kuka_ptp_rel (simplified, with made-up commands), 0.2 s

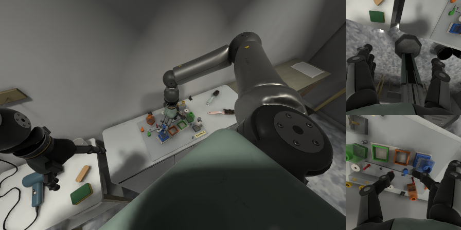R joints 95 55 -122 110 -63 -6 40, 452 -316 160, 0 0 -100, -21 98 0, 39, tips 0 -30 144, 23 97 134, 0 27 146, -23 97 134. L joints 122 33 -107 131 -73 20 -83, 391 125 381, 0 0 -100, 0 -100 0, 126, tips 0 76 145, 23 -74 147, 0 -74 147, -23 -74 147. Torso joints 884. Base. Head -39 53. Camera 113 -47 802, 46 -38 -80, -63 -78 0

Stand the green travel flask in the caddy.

R: PTP_REL {A1 0.43, A2 6.22, A3 -0.75, A4 -3.61, A5 0.25, A6 1.27, A7 -9.45}
R: SET_index({index_x 0.0, index_y 3.0, index_z -2.3})
R: SET_ring({ring_x 0.0, ring_y 3.0, ring_z -2.3})
L: PTP_REL {A1 0.00, A2 0.10, A3 -0.05, A4 -0.06, A5 -0.01, A6 0.02, A7 -0.17}
